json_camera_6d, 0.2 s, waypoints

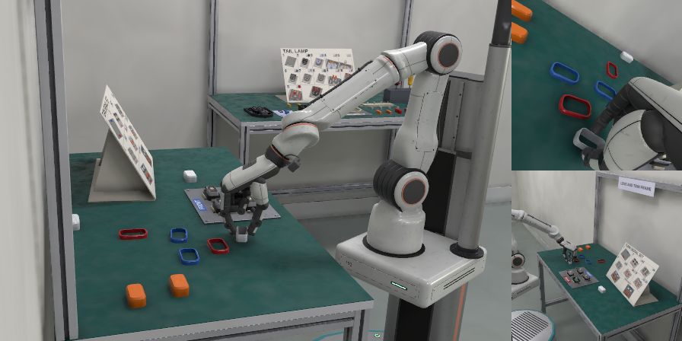R -36 145 1568, -4 94 33, -100 -5 1, 11, tips 22 42 177, 22 87 178, 9 62 101, -14 57 90, -30 57 80. Base. Camera 1459, 4 -95 -31
{"arm": {"position": [-0.036, 0.145, 1.568], "rotation": [-0.022, 0.325, -0.946, -0.999, -0.045, 0.007], "gripper": 0.011, "thumb": [0.022, 0.042, 0.177], "index": [0.022, 0.087, 0.178], "middle": [0.009, 0.062, 0.101], "ring": [-0.014, 0.057, 0.090], "little": [-0.030, 0.057, 0.080]}, "base": [0.000, 0.000, 0.000]}

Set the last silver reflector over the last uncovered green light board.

{"arm": {"position": [-0.036, 0.116, 1.573], "rotation": [0.005, 0.326, -0.945, -0.999, -0.037, -0.018], "gripper": 0.000, "thumb": [0.022, 0.050, 0.175], "index": [0.023, 0.079, 0.176], "middle": [0.009, 0.062, 0.096], "ring": [-0.014, 0.057, 0.086], "little": [-0.029, 0.057, 0.078]}, "base": [0.000, 0.000, 0.000]}
